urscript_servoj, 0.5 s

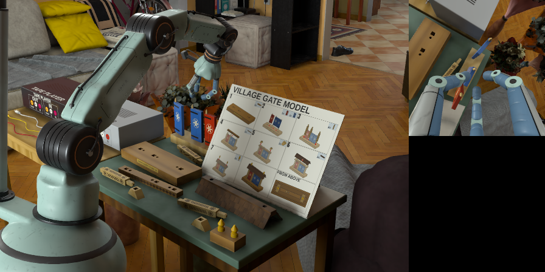R joints 1 39 57 28 71 4, 636 104 205, 8 45 -89, 98 -22 -2, 28, tips 0 -22 146, 19 11 147, -19 11 147. Torso joints 210. Base. Camera -877 -978 812, 76 53 -38, 57 -82 -1
servoj([0.0130, 0.6847, 0.9914, 0.4958, 1.2403, 0.0613])
rq_move(204)
set_thumb([0.000, -0.022, 0.146])
set_index([0.019, 0.011, 0.147])
set_middle([-0.019, 0.011, 0.147])
set_torso([0.210])
set_base([0.000, 0.000, 0.0000])

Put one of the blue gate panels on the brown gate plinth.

servoj([0.0130, 0.6936, 1.0670, 0.5141, 1.1540, 0.0194])
set_index([0.020, 0.012, 0.146])
set_middle([-0.020, 0.011, 0.146])
